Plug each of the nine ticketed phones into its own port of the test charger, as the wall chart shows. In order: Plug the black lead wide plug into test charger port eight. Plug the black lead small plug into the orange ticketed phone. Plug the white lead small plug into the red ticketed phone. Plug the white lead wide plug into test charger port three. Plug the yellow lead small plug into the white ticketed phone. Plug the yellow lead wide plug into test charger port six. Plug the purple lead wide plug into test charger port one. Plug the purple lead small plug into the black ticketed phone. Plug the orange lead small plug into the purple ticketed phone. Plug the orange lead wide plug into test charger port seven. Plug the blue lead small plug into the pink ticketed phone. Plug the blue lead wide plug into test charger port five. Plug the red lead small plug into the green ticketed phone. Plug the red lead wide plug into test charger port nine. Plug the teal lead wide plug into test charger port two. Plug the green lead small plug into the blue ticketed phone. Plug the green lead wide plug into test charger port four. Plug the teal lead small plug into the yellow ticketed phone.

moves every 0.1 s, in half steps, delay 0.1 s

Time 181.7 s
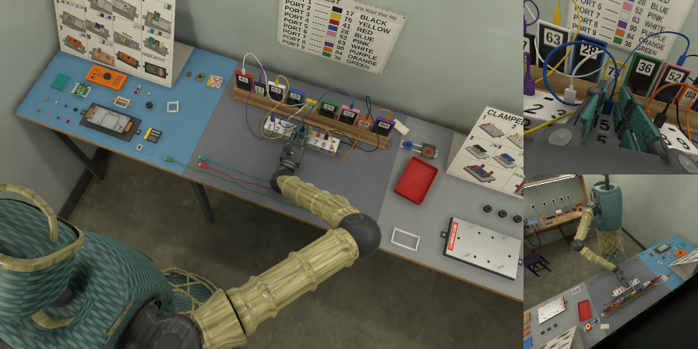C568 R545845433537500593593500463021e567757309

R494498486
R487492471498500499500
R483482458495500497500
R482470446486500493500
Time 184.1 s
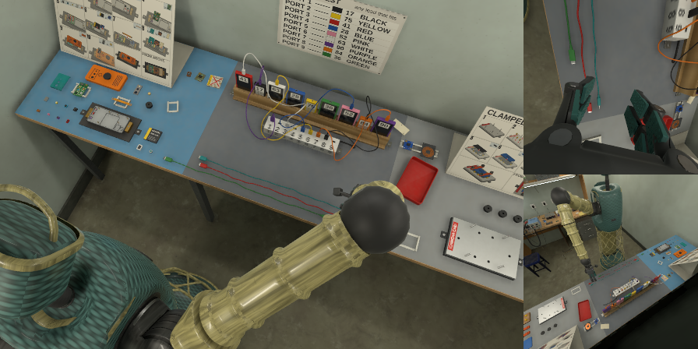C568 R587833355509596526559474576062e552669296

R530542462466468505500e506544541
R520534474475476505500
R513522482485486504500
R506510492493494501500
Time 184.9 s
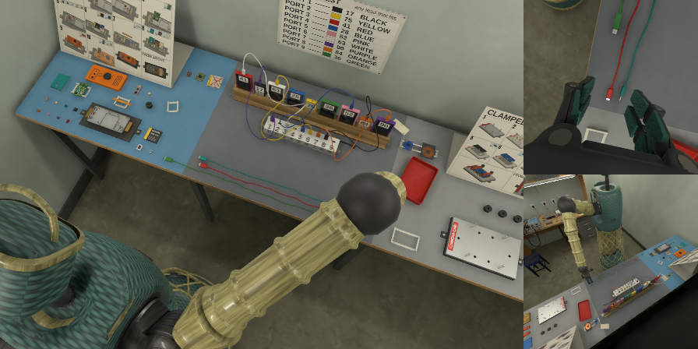C568 R595842345500600500537500593062e553678306

hold
hold
R499498497
hold
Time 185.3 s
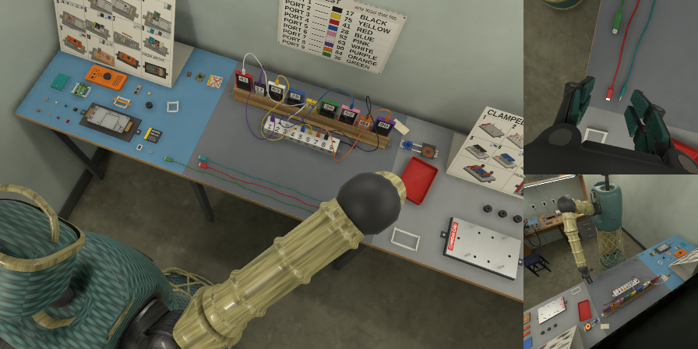C568 R595843345500600500537500593062e553679306

R500500500
hold
hold
R499508502500498500460
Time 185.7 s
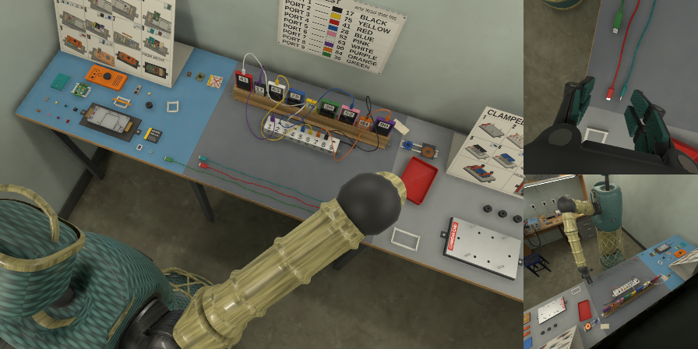C568 R595843345500600500537500593062e553679306

R499518502500498500460
R499532502500500500460
R502540501
R502542501
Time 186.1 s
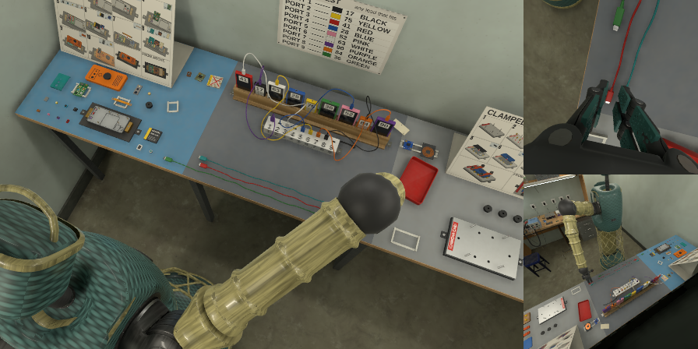C568 R595848345500600500537500593020e554682307

R499540502
R496534503
R497528501
R499518502
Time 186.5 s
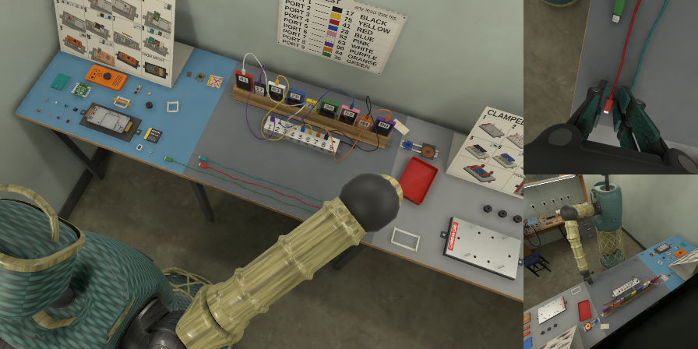C568 R595856346500600500537500593020e557689310

R500510500
hold
R500506500
hold
hold
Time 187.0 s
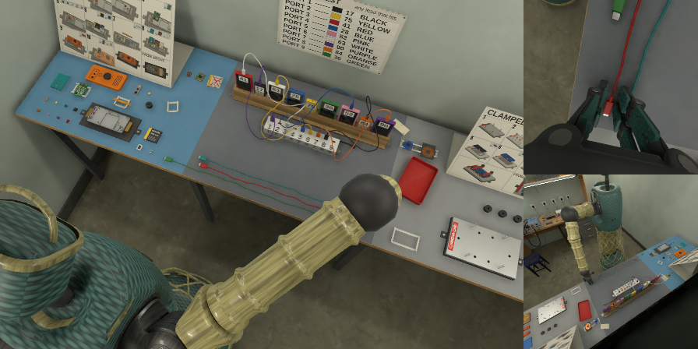C568 R595858346500600500537500593019e557691310

R500506500500500500490
R500504500500500500490
R500504500500500500491
R498504499500500500494
R499504497500500500494
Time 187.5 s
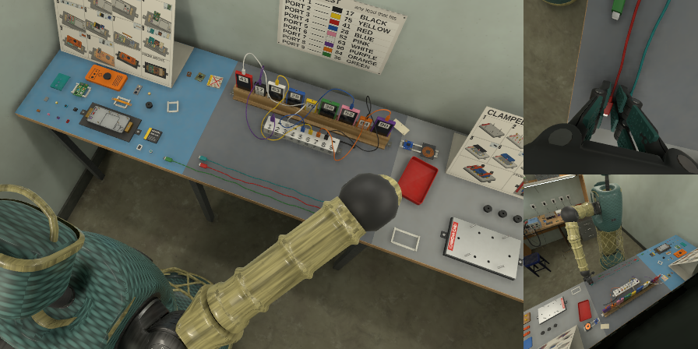C568 R595858346500600500537500593012e557691311

R499504497500500500494
hold
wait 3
R501496498
R504486497
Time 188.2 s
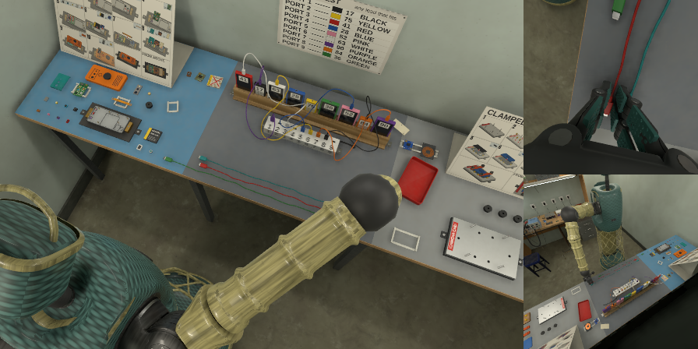C568 R595858346500600500537500593011e557691310

R512466495505504498500
R523450494511510496500
R541438485516518495500
R557434479523524494500
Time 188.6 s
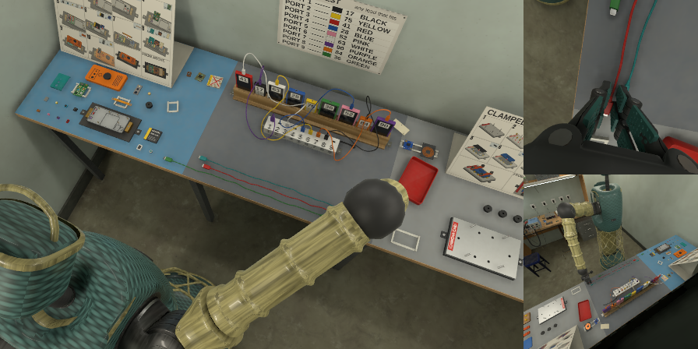C568 R598852345502600504540496591011e558686305

R562434479527526496500
R555436485529528496500
R525442508530528495500
R491450531529528496500
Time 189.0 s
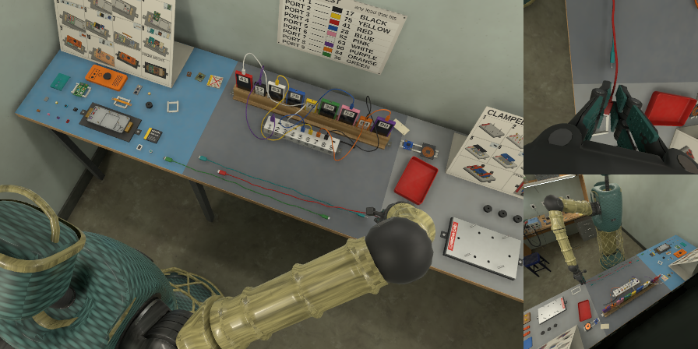C568 R612836341509596525559475577011e563677284

R458456553530526499500
R437462569530524499500
R430466573531524500500
R428468573532524503500
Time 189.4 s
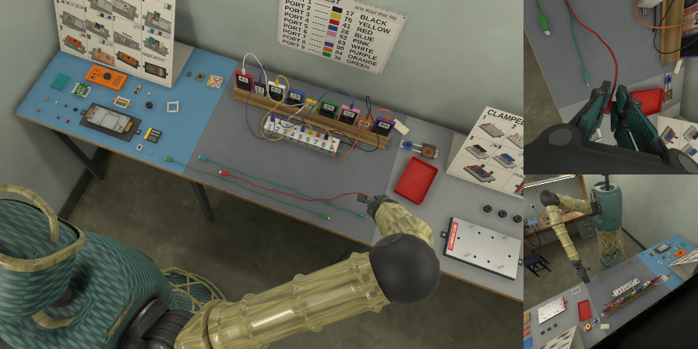C568 R602827354517589543572459556011e563672275

R427466575531522504500e510508480
R426466577531522504500e512514486
R426466577533520505500e521528481
R426468577534518508500
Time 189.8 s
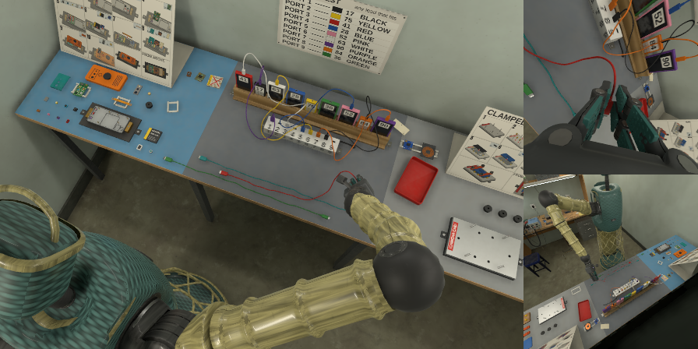C568 R586819370524577559581451531011e564672272

R426466577534518508500
R429466576536518509500
R432466578536516509500e532562498
R438468579535514511500
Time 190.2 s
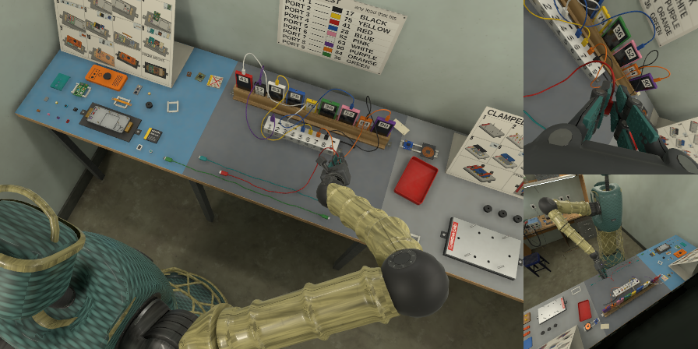C568 R570812387529562573587452506011e570681270

R457470586537514512500
R480472590537514512500
R499474596538512512500e523582525
R513476600538510512500e518582531
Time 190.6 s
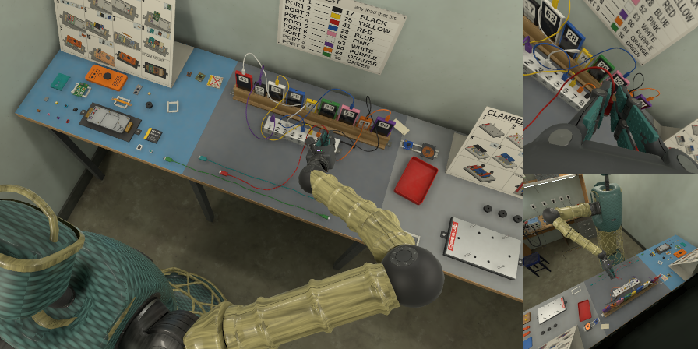C568 R562806403533547582590459487011e575695275

R516476602538508512500e515584532
R515478604539506515500e509584540
R514486601539506515500e505588545
R514496594539506515500e499596551
